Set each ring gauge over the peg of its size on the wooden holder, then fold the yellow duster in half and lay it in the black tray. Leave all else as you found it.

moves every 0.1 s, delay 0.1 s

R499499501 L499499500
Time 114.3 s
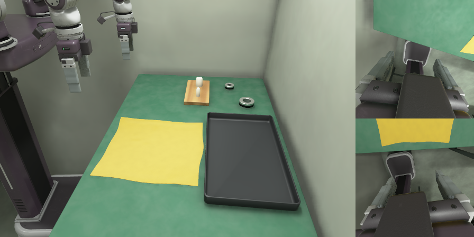C534 R429587427499600500502500400094e398468436 L450598516501600500502500400094e414481526

B503499499
R499499500 B511497495
B521495491
B532492486
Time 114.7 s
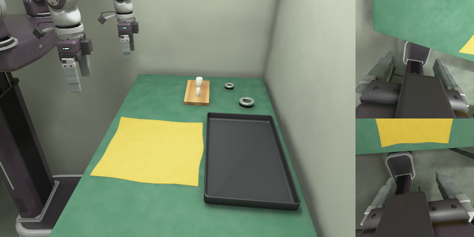C534 R430587427499600500501500400094e400468435 L451598515501600500501500400094e416481525

B541489482
B550487478
B556485476
L500500500 B561483474
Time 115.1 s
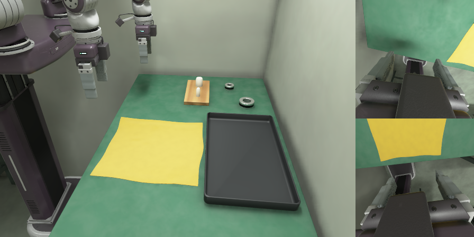C534 R446587417499600500495500400094e413468428 L472598504501600500495500400094e434481518

B562483473
B563483472
B563483472
B561483473
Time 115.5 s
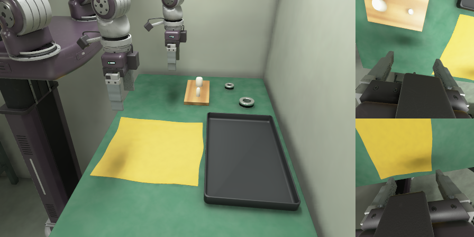C534 R467587402499600501487500401094e435468416 L500598487501600500487500401094e462482504

B556485475
B550487478
B542489482
B533491486
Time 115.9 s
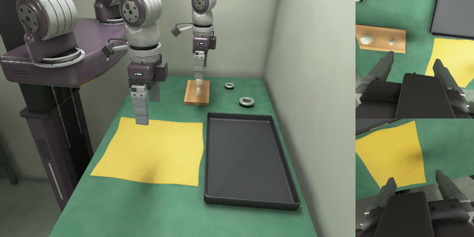C534 R484587388499600501480501402094e453467404 L523598470500600500480500402094e486481489

B522494490
B511497495
hold
hold
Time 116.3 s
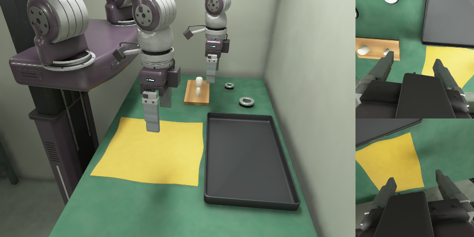C534 R489587382499600501478501402094e460467398 L530598464500600500478500402094e496481482

hold
hold
hold
hold
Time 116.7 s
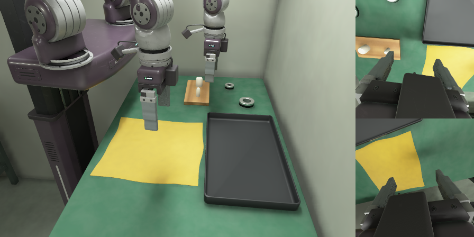C534 R488587383499600501478500402094e460468398 L529598465501600500478500402094e497481482

hold
hold
L505502504
L514507506500500500497
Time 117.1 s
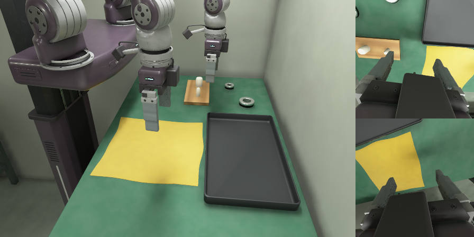C534 R488587383499600501478500402094e460468398 L530598464501600500478500402094e497481482

L526514510
L537519514500500500497
L543523517
L545524519500500500497
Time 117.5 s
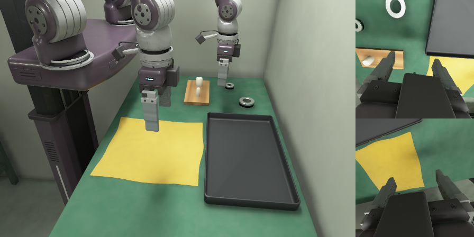C534 R489587383499600501478500402094e460468398 L542605469500600500478500402088e505488484

L546524519
L546524518
L543522517
L538519515500500498497
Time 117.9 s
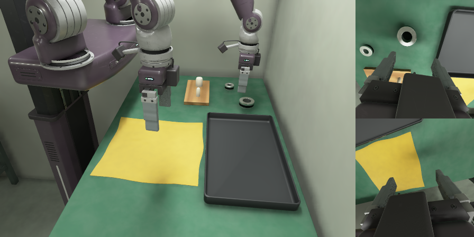C534 R489587383499600501478500402094e460468398 L560614476499600500478500402085e518503488

L527513511
L516508507500500499500
L507503503
hold
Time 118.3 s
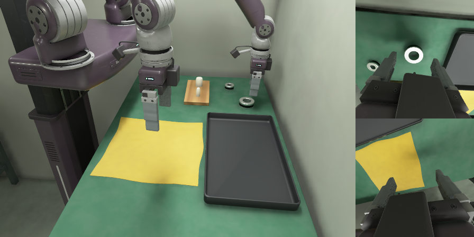C534 R489587383499600501478500402094e460467398 L572621481499600500478500402082e524514491

hold
hold
L499499501
hold
L499498501
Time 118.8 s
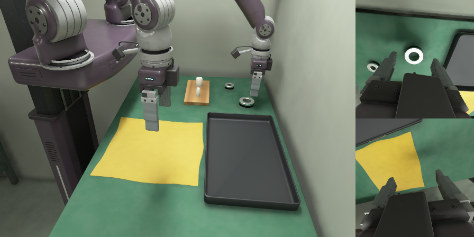C534 R489587383499600501478500402094e460468398 L573621481500600500478500402082e524515492

hold
hold
hold
L494504501
L490511502
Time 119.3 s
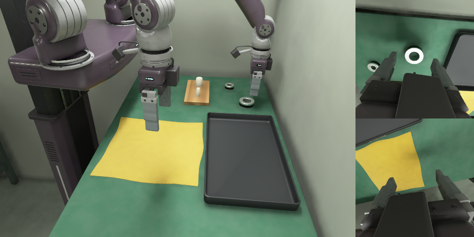C534 R489587383499600501478500402094e460468398 L572621481500600500478500402082e524514492

L488518502
L489523502
L493525501
L496524501
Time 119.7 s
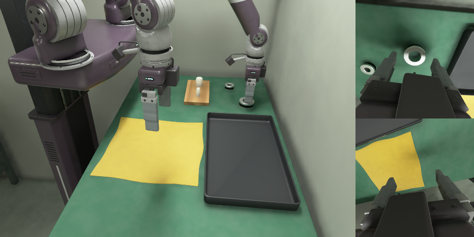C534 R489587383499600501478500402094e460468398 L568629481500600500478500402082e524517491

L498520501
L499514501
L499508500
hold
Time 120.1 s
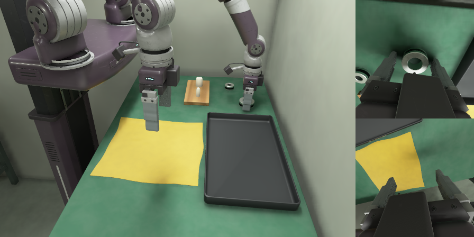C534 R489587383499600501478500402094e460468398 L568637481500600500478500402082e525525491

hold
hold
L499499501500500499460
L499499501500500499460
L499499500500500500460
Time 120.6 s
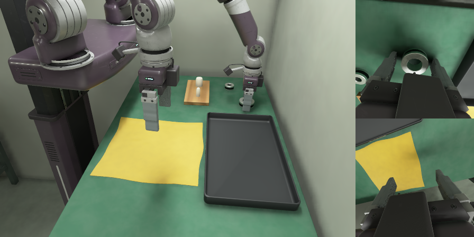C534 R489587383499600501478500402094e460468398 L568638481500600500478500402067e525525491

L499499500500500500490
L499499500500500500490
L499499500500500500490
hold
hold
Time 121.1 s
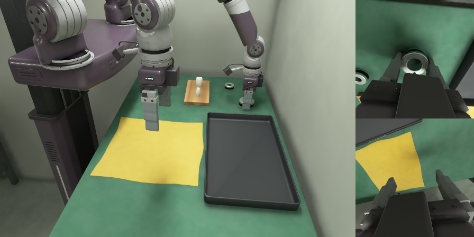C534 R489587383499600501478500402094e460468398 L568638481500600500478500402058e525525491

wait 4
L500499499
hold
hold
hold
L499489500
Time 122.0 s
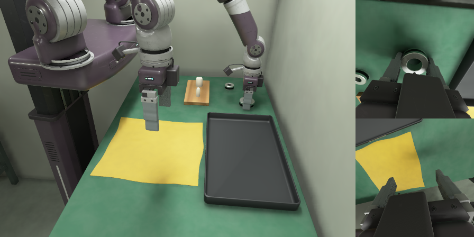C534 R489587383499600501478500402094e460468398 L568638481500600500478500402058e525525491

L498477501
L496462503
L490452508
L479458520
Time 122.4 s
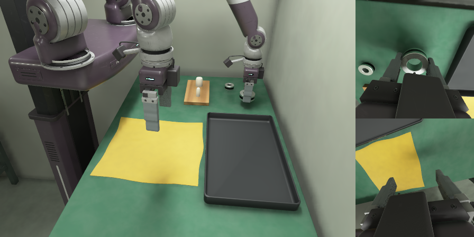C534 R489587383499600501478500402094e460468398 L567629482501600500478500402058e524517491

L467473531
L461487538
L458495541
L458499541
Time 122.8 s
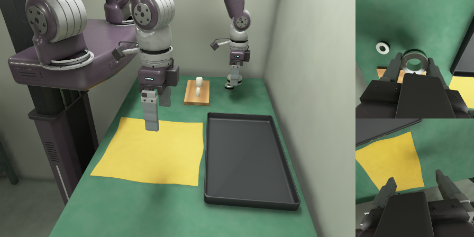C534 R488587383499600501478500402094e460468398 L554617495501600500478500402058e517501498

L458499539
L460499537
L464499533
L474498524
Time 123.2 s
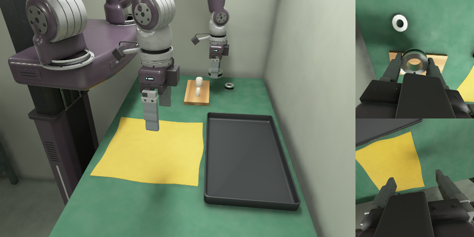C534 R489587383499600501478500402094e460468398 L537618511501600500478500402058e512495509

L485498514
L493499506
L497499502
hold
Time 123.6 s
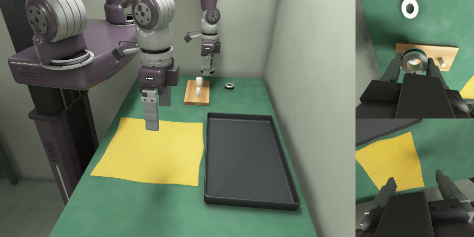C534 R489587383499600501478500402094e460468398 L532618516500600500478500402058e510494514

hold
L493500502
L486503503
L482506504
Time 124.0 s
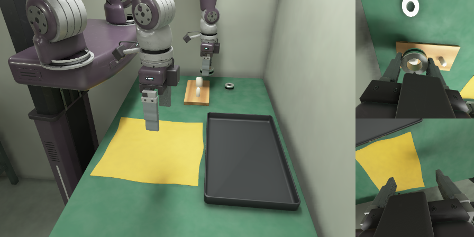C534 R489587383499600501478500402094e460468398 L530618517500600500478500402058e510494515

L481508504
L486509503
L492509502
L497505500
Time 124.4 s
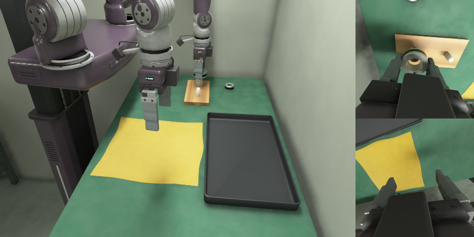C534 R489587383499600501478500402094e460468398 L524622518500600500478500402058e510496516

hold
L499498500
hold
hold
L499501500
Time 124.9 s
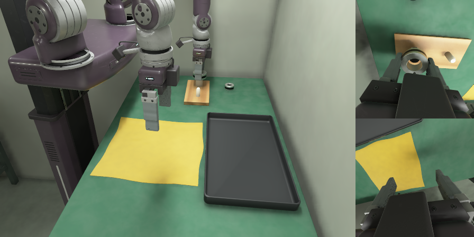C534 R489587383499600501478500402094e460468398 L524624518500600500478500402058e511498517

L499503500
L499504500
L499504500
L499504500
